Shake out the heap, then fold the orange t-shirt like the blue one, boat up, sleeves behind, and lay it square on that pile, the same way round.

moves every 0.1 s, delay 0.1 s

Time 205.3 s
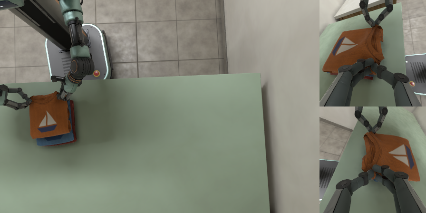C586 R351785275571569486518463409000t500495642i512508645m488509646e294738360 L389785281439569460482537591000t500505643i512494645m488492646e408738382

R499499503t500490503i500506501m500504500 L499499503t500512503i500491502m500492501
R499499503501500500500t500488504i500508502m500506501 L500499503501500500500t500507501
R499499503t500488503i500508501m500508501 L500499503i500496500
R500499503501500500500t500493501i500506501 L500499503501500500500t500503500i500496500m500497500
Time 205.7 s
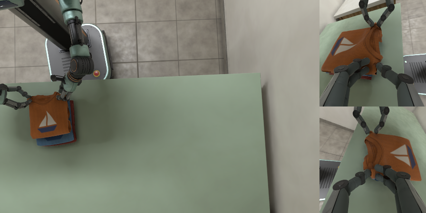C586 R351785275571569487518464409008t500487644i512512646m488512646e294737361 L389785282439569461482536592014t500517646i512485647m488485647e408738383

R500499503i500504500m500504500 L499499503m500497500
R500499503t500497500i500504500m500504500 L499499503t500504500i500496500m500496500
R499499504501500500500i500504500 L499499503501500500500i500497500
L500499503
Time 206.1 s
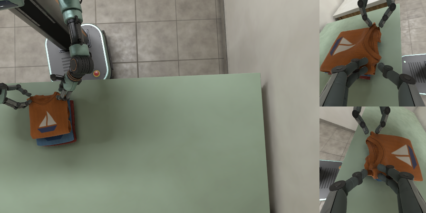C586 R351785277571570487518465408023t500479646i512519647m488519647e294737362 L389785283439570462482535592022t500520646i512481647m488481647e407738383

R500500502 L500499502
R500500501 Lm500499500
hold
hold
R498496504501500500500t500499500m500501500 L500497505501500501500t500501500i500499500
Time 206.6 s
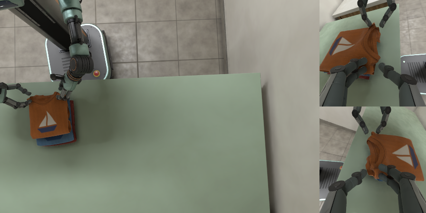C586 R350785277571570488518466408026t500478646i512521647m488521647e293737362 L389784284439570462482534592025t500522646i512479647m488479647e407737384

R497493507502500501500i500501500 L500493508502500501500m500499500
R497491507502500501500m500501500 L501491508502500500500t500501500i500499500
R497489505502500500500t500499500i500501500m500501500 L502489505502500500500t500501500i500499500m500499500
R497486501504500500500m500501500 L502486502504500501500t500501500i500499500m500499500
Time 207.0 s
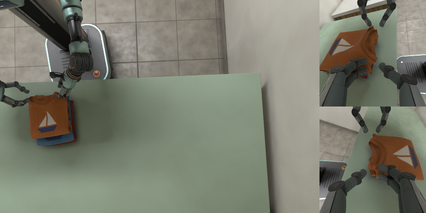C586 R349782280570571490518468407027t500477646i512522647m488522647e293737363 L389782287439570464482532593027t500523646i512478647m488478647e408737385

R497483498506500501500t500498500i500501500m500502500 L503483499506500501500t500502500i500498500m500499500
R497481496506500501500 L503481497506500501500m500499500
R498479494506500501500i500502500 L504480495506500501500m500498500
R499482494506500501500m500501500 L503482494506500501500i500499500
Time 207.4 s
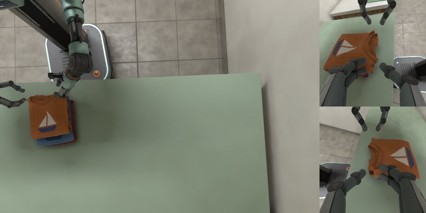C586 R348776279569572494518475405030t500476646i512523647m488523647e291738360 L390776286438572469481525595030t500524646i512477647m488477647e410738383

R500486493507500501500t500499500m500501500 L503486494507500501500t500501500i500499500
R501491491508500501500m500501500 L502491492508500502500i500499500
R503495489509500502500t500498500i500501500m500502500 L502496489509500502500t500502500i500498500m500499500
R504497485510500502500m500501500 L502497484510500502500
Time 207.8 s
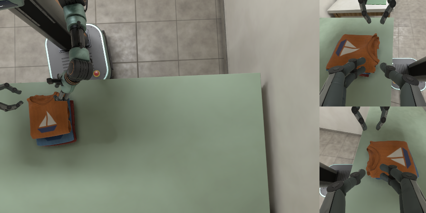C586 R348770275568574503519487403033t500475646i512524647m488524647e291740351 L391770283436574477481513597032t500525646i512476647m488476647e413740374

R505498481510500502500i500502500m500502500 L502498481510501502500m500498500
R506499477510500502500m500501500 L502498477510501502500
R507499475510500502500t500499500m500501500 L502498474510500502500t500501500i500499500
R508498472510500501500 L502498471510500502500
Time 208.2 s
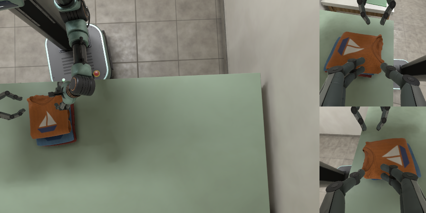C586 R350769268566574513519500402035t500473646i512526647m488526647e296741337 L392769276434574487481500598035t500527646i512474647m488474647e415741360

R509497469509500501500t500498500i500501500m500501500 L502498469509500501500t500502500i500498500m500499500
R511498465509500502500 L502498465509500501500i500499500
R511498463510500502500i500502500m500502500 L502499462510500502500i500498500m500498500
R512499460510500502500 L502499459510500502500i500499500
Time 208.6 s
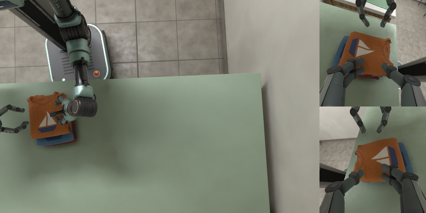C586 R355769253563573525519517403038t500471646i512527647m488527647e302739318 L393769260432573500482483597038t500528646i512473647m488473647e417739340

R512499462509500502500 L501499461509499501500
R508499477 L500499477505499500500
hold
L500498503
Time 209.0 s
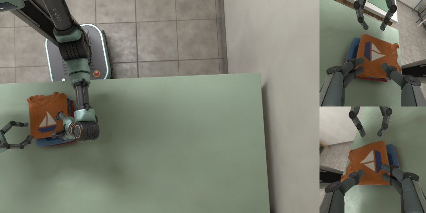C586 R359769239562571533519528406040t500471646i512528647m488528647e307731299 L394769246430571508482472594039t500529646i512472647m488472647e420731321

R499498504500500500500
L500499501500500500500
hold
hold
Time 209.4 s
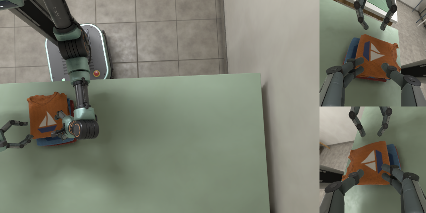C586 R359768241562571533519527406040t500471646i512528647m488528647e307731299 L394768247431572507481473594039t500529646i512472647m488472647e420731321

hold
hold
L500499503
R499499502 L500499503
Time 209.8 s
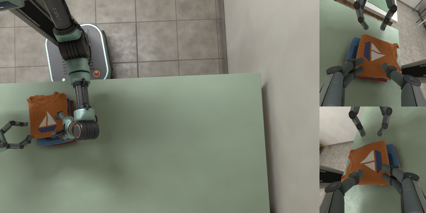C586 R359769240562571533519527406040t500471646i512528647m488528647e307731299 L394769247431572507482473594039t500529646i512472647m488472647e420731321

hold
hold
hold
R500501496498500500500t500499500 L500501496498500500500t500501500i500499500
